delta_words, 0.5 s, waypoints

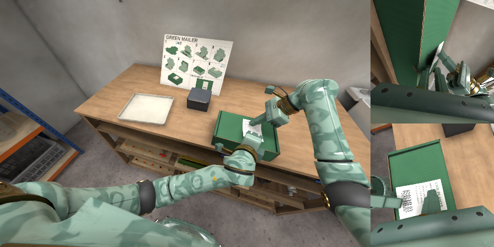R 292 406 344, -46 87 17, 33 -1 94, 0. L 264 402 267, 60 35 72, 13 -93 35, 14. Base. Head 17 50. Camera 1297, 0 77 64, 100 0 0

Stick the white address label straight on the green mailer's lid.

R up 1 tipaway 0 open 1 L left 36 up 16 near 15 tipaway 0 open 26 B500500500
